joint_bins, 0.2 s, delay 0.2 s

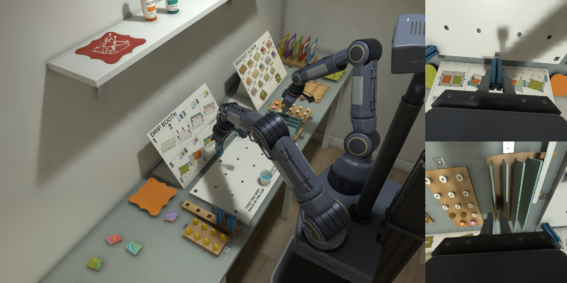R joints 7 17 -18 107 -11 35 -18, 451 -382 82, 26 0 -97, 0 100 0, 14. L joints -27 50 -3 73 -27 54 38, 592 8 102, 26 0 -97, 1 100 0, 23. Torso joints 470. Base. Camera 12 834 1097, 43 -58 -69, -83 -55 -6

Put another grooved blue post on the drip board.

128 128 128 128 128 128 128 32 130 134 125 136 126 111 133 0 128 128 128 128
